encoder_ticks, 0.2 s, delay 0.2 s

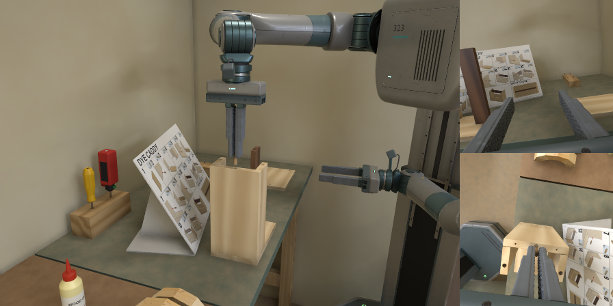R joints 92 22 -96 92 91 -84 27, 630 -73 296, 0 0 -100, 67 -74 0, 6. L joints 22 12 -119 110 -77 -71 -89, 235 -185 136, 67 -74 -1, -74 -67 0, 76. Torso joints 865. Base. Camera 1007 618 538, -44 -85 -30, -89 46 0
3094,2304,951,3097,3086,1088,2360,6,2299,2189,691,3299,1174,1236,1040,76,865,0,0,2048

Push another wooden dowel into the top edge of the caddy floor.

3082,2302,936,3094,3075,1105,2361,0,2298,2189,690,3295,1172,1237,1045,76,867,0,0,2048
